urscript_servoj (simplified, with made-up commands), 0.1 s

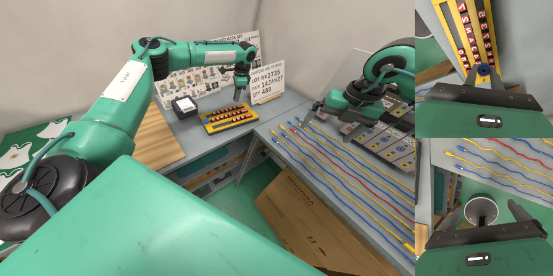R joints 98 37 -84 104 -82 99 -112, 560 -142 232, 0 0 -100, 0 -100 0, 110. L joints 98 27 -104 64 101 -84 154, 743 213 129, -2 0 -100, 88 47 -2, 30. Torso joints 625. Base. Head 29 51. Camera 123 38 560, 55 31 -78, 49 -87 0
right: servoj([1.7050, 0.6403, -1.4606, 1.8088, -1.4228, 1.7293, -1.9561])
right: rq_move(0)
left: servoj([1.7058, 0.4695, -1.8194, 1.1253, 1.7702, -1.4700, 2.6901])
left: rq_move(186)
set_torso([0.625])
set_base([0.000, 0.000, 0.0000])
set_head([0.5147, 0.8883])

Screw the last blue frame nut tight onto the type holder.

right: servoj([1.7040, 0.6406, -1.4609, 1.8094, -1.4232, 1.7283, -1.9560])
left: servoj([1.6602, 0.3110, -1.8122, 0.9117, 1.7775, -1.4578, 2.7875])
left: rq_move(254)
set_base([0.000, 0.000, 0.0003])
